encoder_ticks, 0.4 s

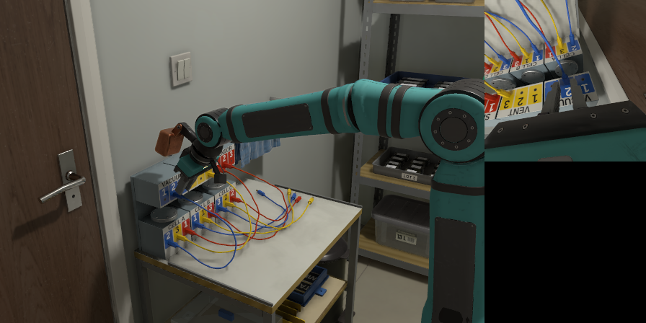R joints -15 0 107 2 40 -3, 743 191 210, 52 16 -84, -30 95 0, 20. Base. Camera -283 763 769, 74 -55 -39, -61 -79 -2
1874,2048,3262,2069,2502,2012,20,0,0,2048

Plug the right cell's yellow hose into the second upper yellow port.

1920,2001,3295,2003,2520,2126,20,0,0,2048
